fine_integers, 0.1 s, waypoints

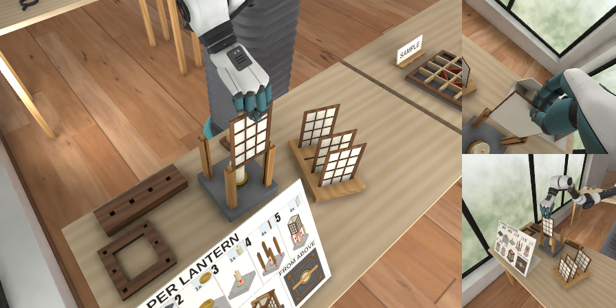R 561 -564 361, 7 1 -100, 100 -1 7, 0, tips 17 43 122, 22 58 124, 4 56 123, -10 41 66, -21 39 59. Base. Camera 896 -908 833, -47 39 -79, 67 74 -3
56086,-56413,36112,22063,21751,832,0,1706,4269,12208,2162,5791,12359,364,5632,12282,-990,4052,6589,-2097,3943,5924,0,0,0

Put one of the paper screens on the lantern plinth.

56086,-56413,28112,22068,21753,840,0,1851,5515,11667,2098,5046,12075,459,5189,12052,-1011,4145,6432,-2116,3947,5943,-10,-35,0
